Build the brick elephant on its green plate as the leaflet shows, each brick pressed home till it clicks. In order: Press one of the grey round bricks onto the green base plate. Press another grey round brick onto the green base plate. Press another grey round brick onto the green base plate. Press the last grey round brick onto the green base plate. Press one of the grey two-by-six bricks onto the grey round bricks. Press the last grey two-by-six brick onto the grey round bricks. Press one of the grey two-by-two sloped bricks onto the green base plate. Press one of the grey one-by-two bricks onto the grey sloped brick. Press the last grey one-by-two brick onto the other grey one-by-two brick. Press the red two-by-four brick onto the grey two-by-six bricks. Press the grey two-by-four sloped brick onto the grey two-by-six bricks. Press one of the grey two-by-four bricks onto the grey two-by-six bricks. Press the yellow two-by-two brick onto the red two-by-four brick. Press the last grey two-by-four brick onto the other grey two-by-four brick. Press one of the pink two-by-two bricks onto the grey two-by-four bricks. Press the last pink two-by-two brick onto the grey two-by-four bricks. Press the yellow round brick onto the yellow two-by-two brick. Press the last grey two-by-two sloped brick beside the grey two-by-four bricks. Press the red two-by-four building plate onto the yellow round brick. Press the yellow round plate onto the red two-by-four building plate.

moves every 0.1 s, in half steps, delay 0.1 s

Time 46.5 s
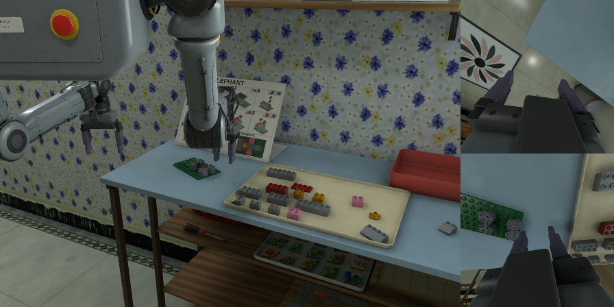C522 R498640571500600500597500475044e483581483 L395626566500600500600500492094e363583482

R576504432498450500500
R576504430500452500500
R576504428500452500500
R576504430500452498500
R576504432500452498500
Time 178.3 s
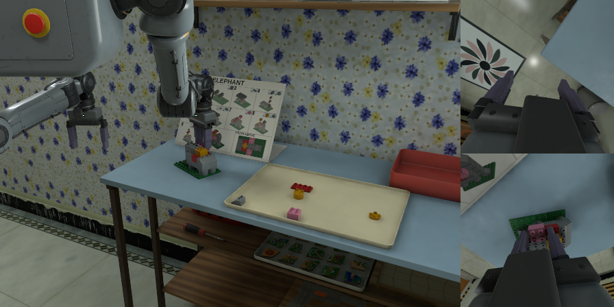C522 R473633601500600500562500422040e464569514 L381626575500600500600500492094e348583491

R521460471500496500500
R536474449500492500500
R548490434500490500500
R557504422500490500500
R561514420498488500500
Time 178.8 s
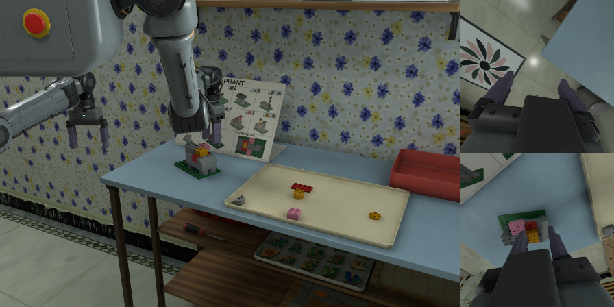C522 R483627587500600501568500426044e472577500 L381626575500600500600500492094e348583491

R560518418498488500500
R561516420500488500500
R560516418500488500500
R560516418500488500500
R561516420500488500500
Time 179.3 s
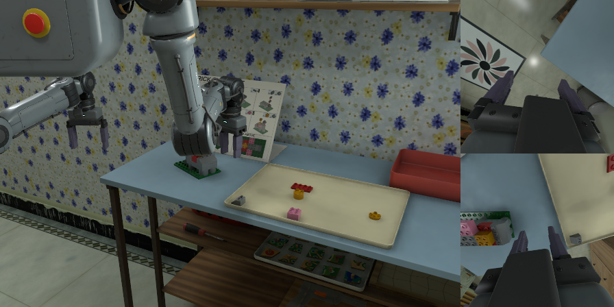C522 R500631564500600501576500435044e475583479 L381626575500600500600500492094e348583491

R561516420498488500500
R559516420498488500500e496504450
R561516420500488500500
R561516420500488498500
R558518418500488498500
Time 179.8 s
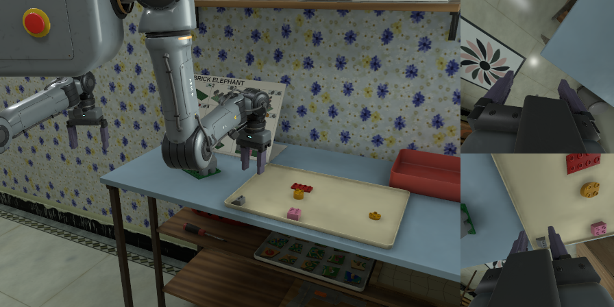C522 R517636541500600500583500444044e471584465 L381626575500600500600500492094e348583491

R560516418500488500500
R561516420500488500500
R559516422498488500500
R557516422498490498500
R552518429500490498500
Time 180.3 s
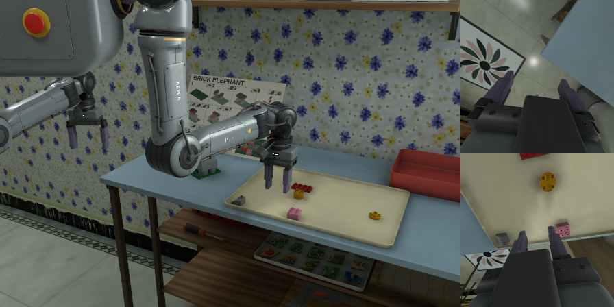C522 R533640519500600500589500454044e465584462 L381626575500600500600500492094e348583491

R543520442500492500500
R530520462500494500500
R519518477
R509512489
R501504496
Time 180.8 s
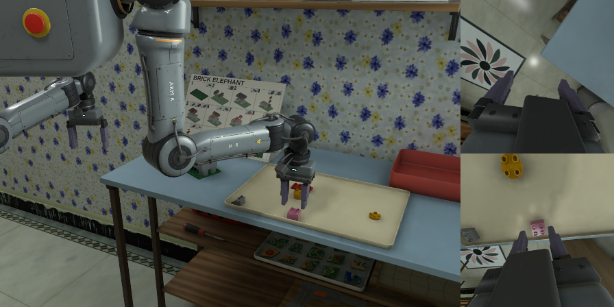C522 R541645509500600500591500459044e463584464 L381626574500600500600500492094e348583491

hold
hold
R500512500500498500500
R500524500
R500528502
R500526502
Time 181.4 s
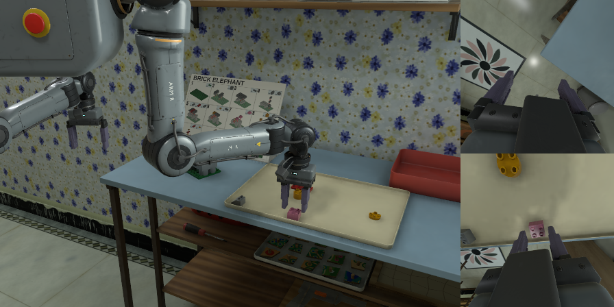C522 R541649509500600500591500459044e463584465 L381626575500600500600500492094e348583491

R500518500
R500510498
R500504500
hold
hold
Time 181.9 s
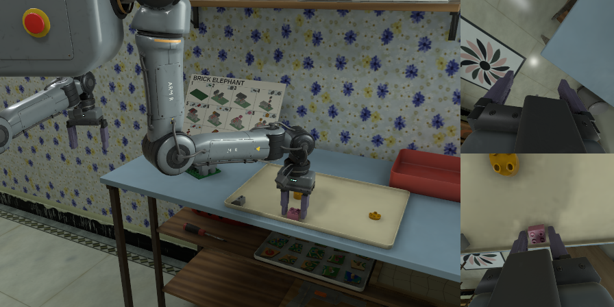C522 R541652509500600500591500459044e463584466 L381626575500600500600500492094e348583491

R500500500500500500460
R502500500500500500460
R502500500500500500460
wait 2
R498500500500500500468
hold
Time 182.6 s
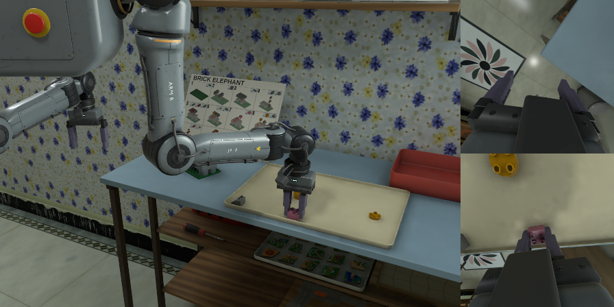C522 R541652509500600500591500459030e463584466 L381626575500600500600500492094e348583491

hold
hold
R496480502
R491462509500502500500
R475456527500504500500
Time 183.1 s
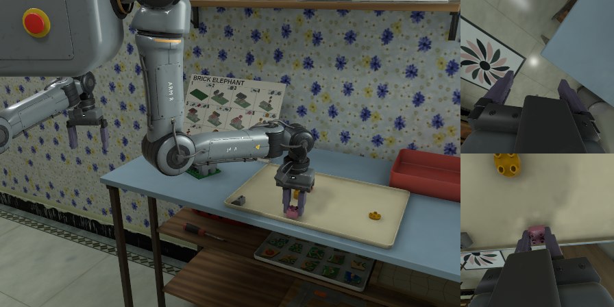C522 R539647511500600500591500458030e463584465 L381626574500600500600500492094e348583491

R457456544500508500500
R443464558500510500500
R434474565500510500500
R432480569500512502500
R430482571500512502500
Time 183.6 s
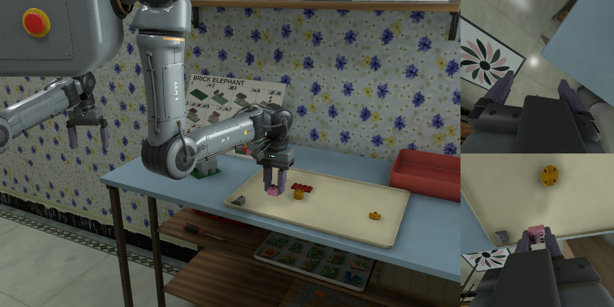C522 R524639526500600500587500450030e465584459 L381626574500600500600500492094e348583491

R430484571500512500500
R432484569500512500500
R432484569500510502500
R430482571500510502500
R430482571502512500500
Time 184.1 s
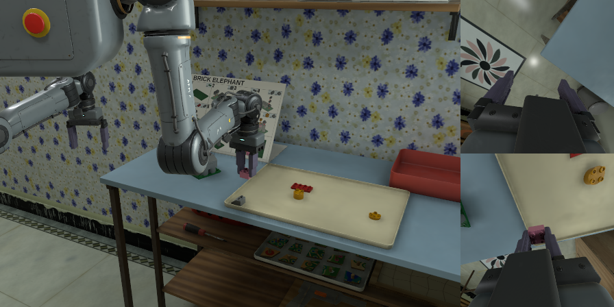C522 R503634547500600499580499440030e473584464 L381626575500600500600500492094e348583491

R432484571502512500500
R432484569500512502500
R430482569500512502500
R430482571500512500500
R432482571500510500500
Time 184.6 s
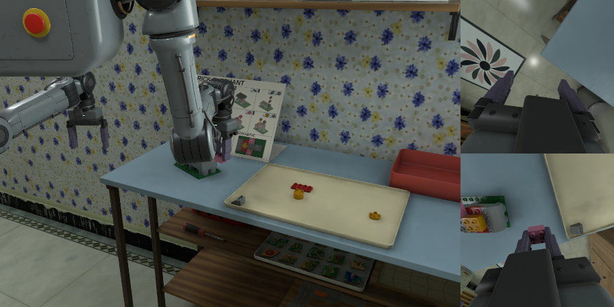C522 R486630565501600500573499432030e476583478 L381626575500600500600500492094e348583491

R432482569500510502500
R430484569500512502500
R430486569502512500500
R434488567502512500500
R443500558500510500500
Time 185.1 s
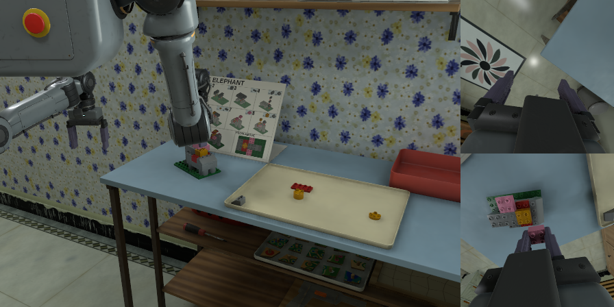C522 R465626586500600500564500424030e470578497 L381626575500600500600500492094e348583491

R453512546500508500500
R469520530
R486524514
R497516504
R498506500
